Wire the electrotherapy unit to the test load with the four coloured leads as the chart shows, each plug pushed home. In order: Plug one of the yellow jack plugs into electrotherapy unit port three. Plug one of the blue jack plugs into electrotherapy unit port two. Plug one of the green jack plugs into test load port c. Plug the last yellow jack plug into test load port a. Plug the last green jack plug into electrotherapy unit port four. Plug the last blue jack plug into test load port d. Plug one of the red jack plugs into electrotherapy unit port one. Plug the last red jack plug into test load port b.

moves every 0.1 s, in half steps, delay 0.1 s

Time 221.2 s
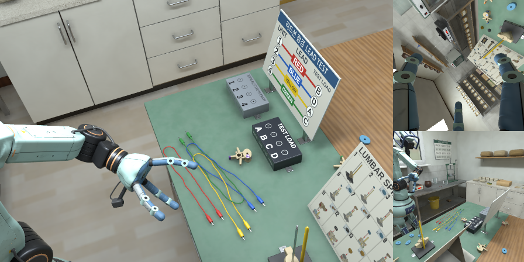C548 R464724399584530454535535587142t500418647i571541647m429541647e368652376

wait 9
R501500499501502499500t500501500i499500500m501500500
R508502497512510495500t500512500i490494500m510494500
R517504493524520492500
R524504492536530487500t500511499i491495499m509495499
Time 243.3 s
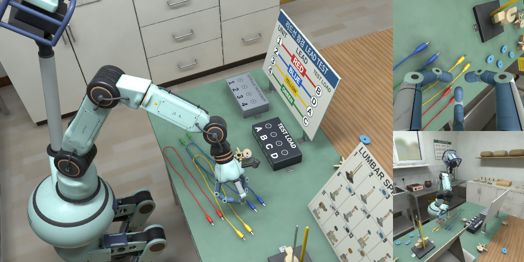C548 R503809449523586454442474423026t500479633i518511633m482511633e411724499

R500500500
hold
hold
hold
R505512486500512500500
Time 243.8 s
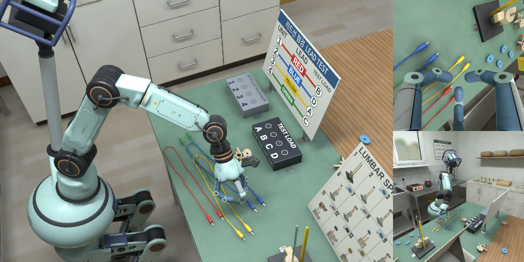C548 R503809449523586454442474423026t500479633i518511633m482511633e411724499

R510524471499526499500
R515536462499536499500
R515542460500542500500
R513544458500542500500
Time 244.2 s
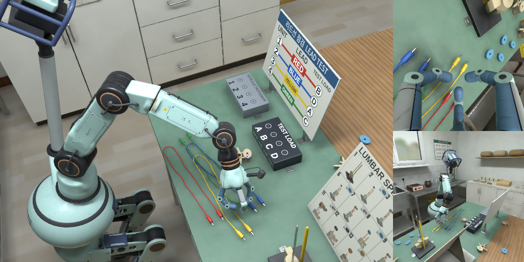C548 R505815443513586450427474437026t500479633i518511633m482511633e417729497

R513540461499540499500
R511536470499536499500
R507532477499530499500
R506530481500520500500
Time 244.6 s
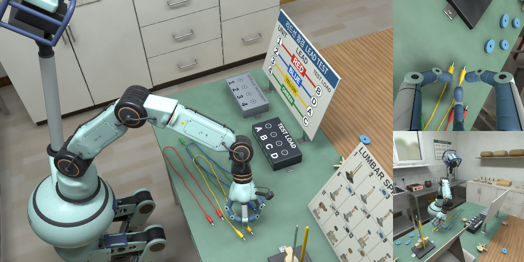C548 R507823435498586449412474461026t500479633i518511633m482511633e429739491

R505528486500510500500
R504526490
R501518496500498500500
R503510500500478500500
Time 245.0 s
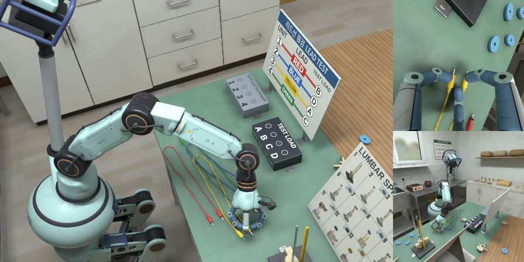C548 R508829432495586449409474467026t500479633i518511633m482511633e434745489

R504504501500456500500
R503500503500446500500
R503498503500446500500
R504498501500452500500
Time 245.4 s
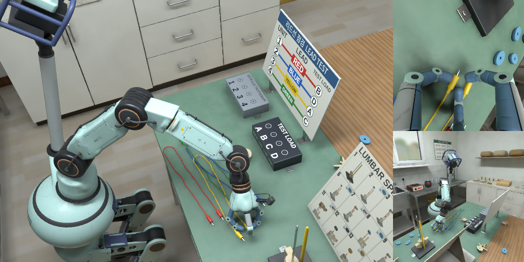C548 R509830433511586449424474440026t500479633i518511633m482511633e429740490

R503500500500456500500
R503500500500462500500
R501500501500468500500
R497504506501480499500
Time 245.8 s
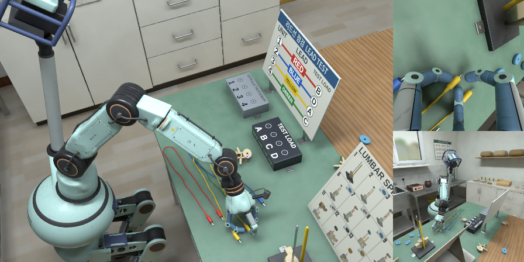C548 R510830433526585455446474420026t500479633i518511633m482511633e424735490

R495508509
hold
R497504503
hold
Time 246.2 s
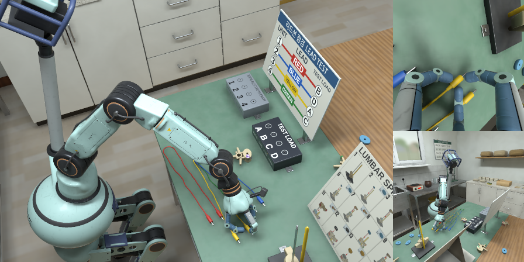C548 R510830434529585457451475417025t500480632i518511633m483511632e423733490

hold
R500504500
hold
hold
R499506499499500501500t500504500i495497499m504497500
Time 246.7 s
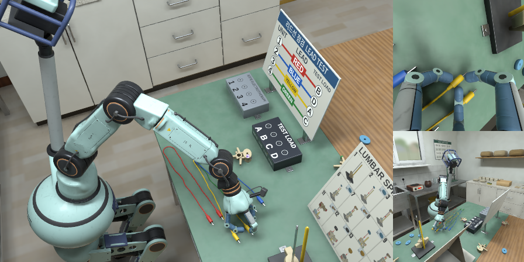C548 R510830434529586457451475416025t500480632i518511633m483511632e423733490

R499510499
Rt500504500
R498512496t500504500i496497500m504497500
Ri496498500m504497500
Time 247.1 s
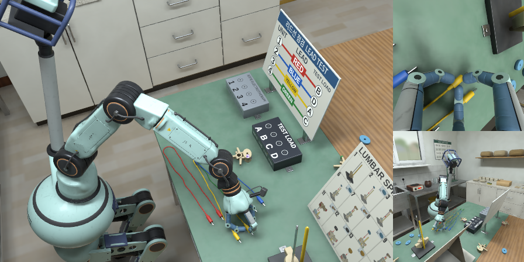C548 R510831435529585457451475416016t500484632i514508632m486508632e423734490

R498510496t500503500i500500501
R499504499t500502499i496498498m503498498
R499494499t500502498i495498497m503498497
R500484497
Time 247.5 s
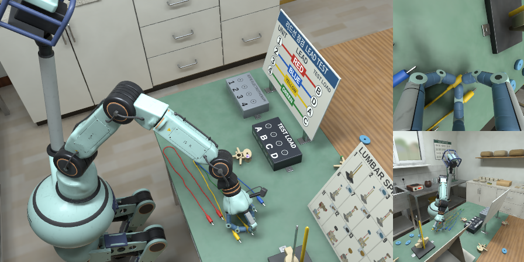C548 R510831434529585457451474416012t500486632i513507632m489507633e422733490

R500474500500500500500t500504498i496498498m505496496
R500472500
R500474500t500505498i498498500m506495496
R500484500t500505497i498498500m507494495
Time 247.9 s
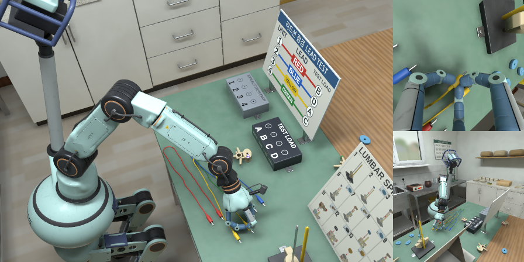C548 R510826434529585457452474416009t500486632i509505630m489508632e421732491

Rt500506496m507493494
Ri497498499m508493493
Rt500507495m508492492
Ri508505505m509492492
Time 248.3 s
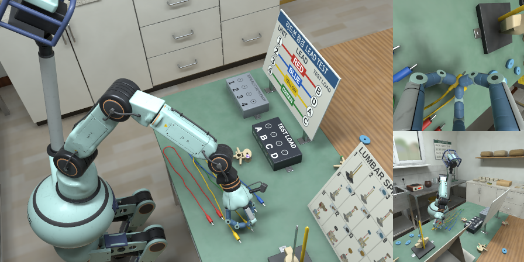C548 R510824434529586457451474416008t500486632i508504630m489507633e420731491

Ri501501505
Ri497499503
Ri492496501m508491492
Ri492496501
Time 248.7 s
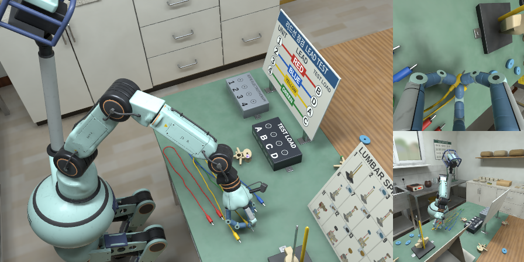C548 R510824434529585457451474416009t500487632i511506634m490508632e420731491

Ri492496501
Ri492496501
hold
hold
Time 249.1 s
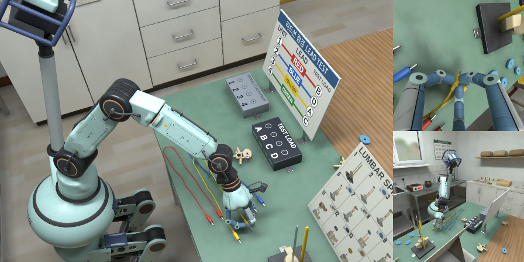C548 R510824434529585457451474416008t500486632i507504638m490508633e420731491

hold
hold
hold
hold
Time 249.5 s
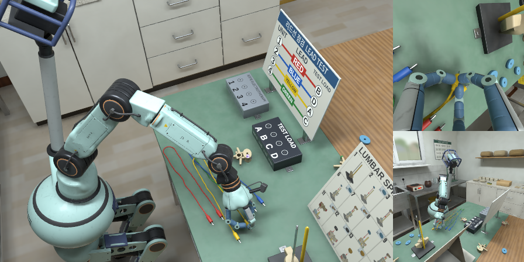C548 R510824434529585457451474416007t500486633i506504640m489508633e420731491

hold
hold
hold
hold
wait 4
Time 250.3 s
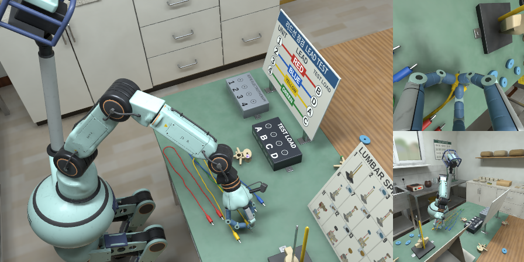C548 R510824434529585457451474416007t500486633i506504640m489508633e420731491

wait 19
R495484520496486507500
R491468543494470516500
R486452563490458520500
R483442576487450526500
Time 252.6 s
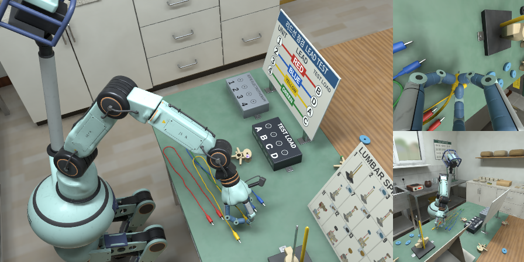C548 R508821439529586458463470412007t500486633i506504640m489508633e418729493

R480436585485444529500
R478432590485438529500
R477432592486436530500
R477436592486436530500
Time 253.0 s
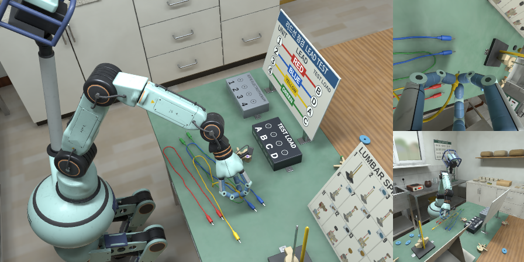C548 R504807457529587460509456411007t500486633i506504640m489508633e407722501

R481442593485434529500
R485446591486434528500
R491452591486434528500
R496458591487434526500
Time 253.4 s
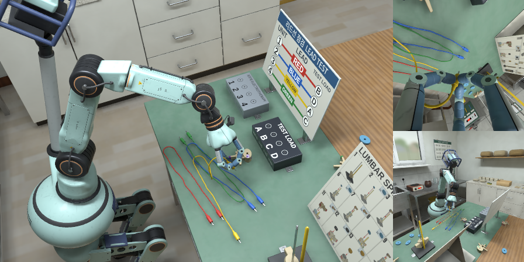C548 R499794477530588464558453433007t500486633i506504640m489508633e397717506

R501468589489434525500
R505470593489432525500
R512478591487432523500
R518486594487432523500
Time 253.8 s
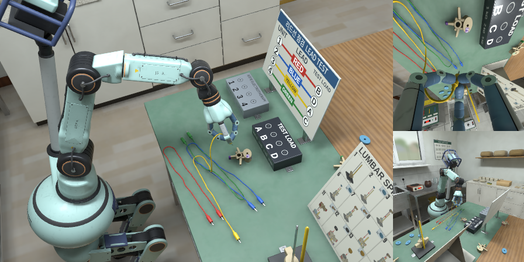C548 R499786497530590470589462476007t500486633i506504640m489508633e394717508

R522492595488432522500
R528500595488432519500
R534508597488432519500
R537512600488432519500
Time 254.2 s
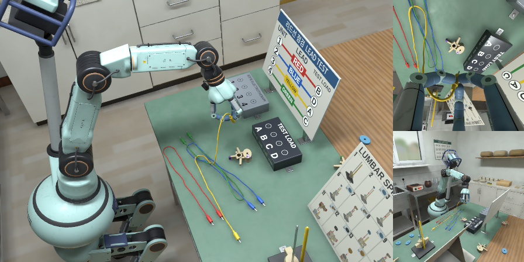C548 R504784520530593477592479535007t500486633i506504640m489508633e404721513

R537518600488432516500
R537520603488430516500
R537520600488430513500
R535522599488430511500
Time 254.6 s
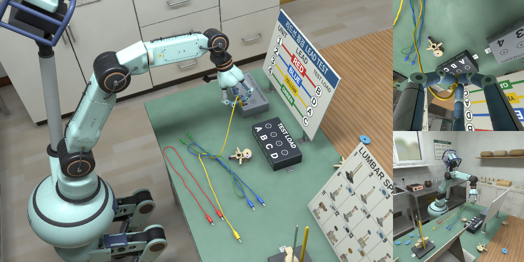C548 R511787540528594482568494573007t500486633i506504640m489508633e413728519

R529520596488430511500
R525520595488430508500
R519520590489432506500
R514522580489436506500
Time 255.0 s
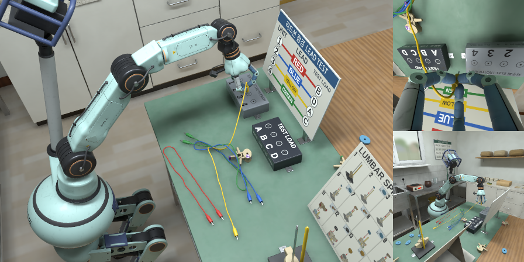C548 R517792562529595488521506597007t500486633i506504640m489508633e423739529

R512526570489442503500
R507532560490452502500
R503540538494470500500
R504546520497484500500
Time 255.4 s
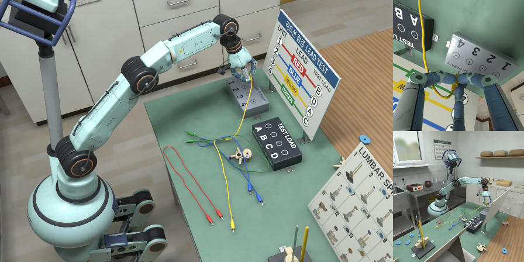C548 R519797578530595492478515597007t500486633i506504640m489508633e428749537

R503538505500494500500
R501528501
R500512500
R499504499
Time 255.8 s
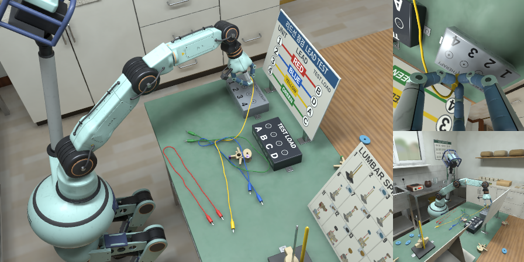C548 R520806580530595494471516594007t500486633i506504640m489508633e428750538

hold
hold
hold
hold
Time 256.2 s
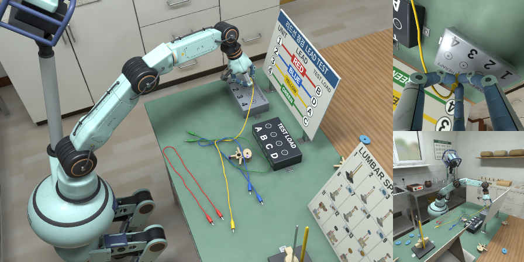C548 R520806580530595494471515595007t500486633i506504640m489508633e428749537

hold
R499510501501500501500
R496522502504500501500
R497528500506500503500
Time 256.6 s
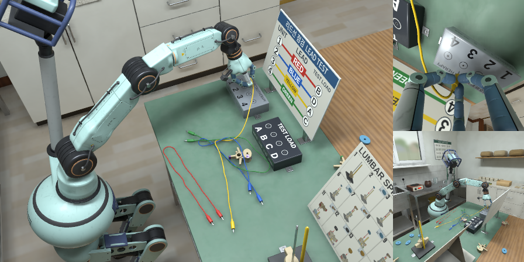C548 R520807580530595494471515595007t500486633i506504640m489508633e428749537

R497526500
R499524501501498501500
R499520501
R500514500
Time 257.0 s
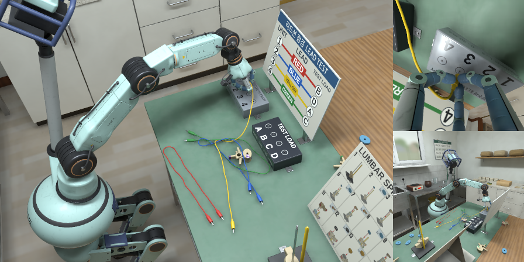C548 R519813581529596497470512595007t500486633i506504640m489508633e428748537

R500514500
hold
hold
R500506500
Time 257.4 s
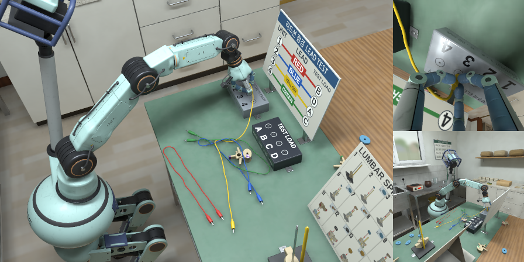C548 R519815581529596497470512595007t500486633i506504640m489508633e428748536

hold
hold
Rt500497500i512507494m496501500
Ri514508493m495501500
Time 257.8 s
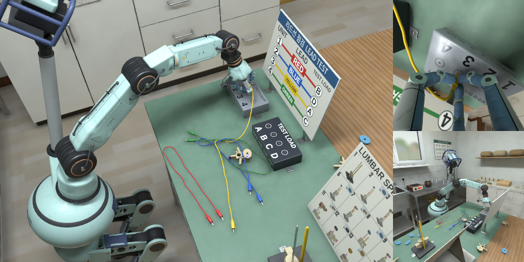C548 R519815581529596497470512595007t500486632i506504640m489508633e428748536

Rt500496501i514508491m494501500
Rt500497501i504502497
R503498500500502503500t500499500i499499500m499501500
R506498500501502511500t500501500i497498502m501500500
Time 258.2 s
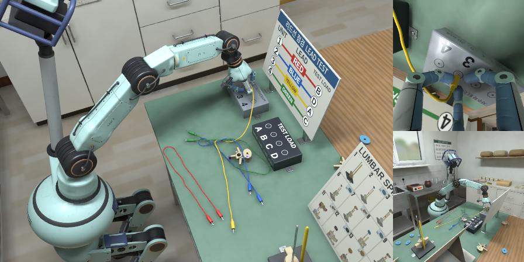C548 R519815581528596497470512595022t500482633i518511631m484508632e428749537

R507498498502500518500
R507498498503500521500
R507498498502500518500
R503502500
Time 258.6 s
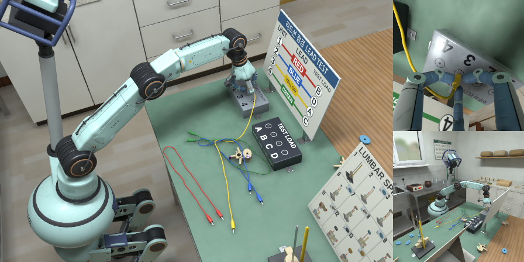C548 R520815580517598498470507595019t500483633i515509633m485508632e434758538

hold
hold
hold
Rt500503500i497498500m503499500
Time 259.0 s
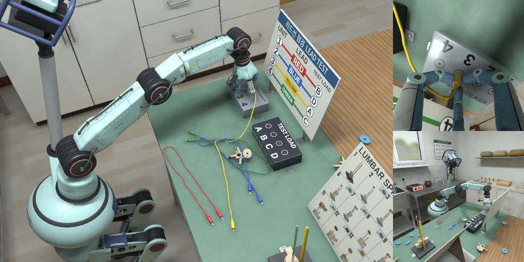C548 R520815581513599498469506595019t500483633i515509633m485508632e437764539

Rt500505500i496498500m504498500
Ri496498500m504498500
Rt500498500i496498500m504498500
Ri496497500m500500501
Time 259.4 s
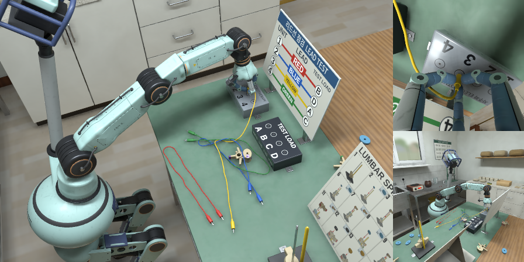C548 R520815580513599498469506595011t500487633i512507633m488507633e437764539

Ri496497500m499500500
R500500500i495497500
Rt500503499i498499498m503498498
Rt500508496i492496493m510495494
